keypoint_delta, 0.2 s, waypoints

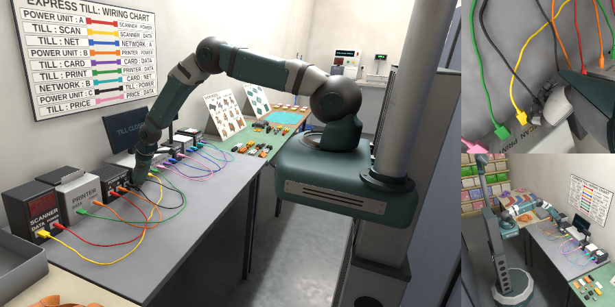R -318 510 998, -19 66 73, -29 67 -68, 9, tips 18 30 107, 18 64 108, 7 43 75. Base. Camera 1343, 2 36 93, 100 -5 0

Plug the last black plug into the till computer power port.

R500500500498504496501496505t500504500i501496500m500500500 B500500500
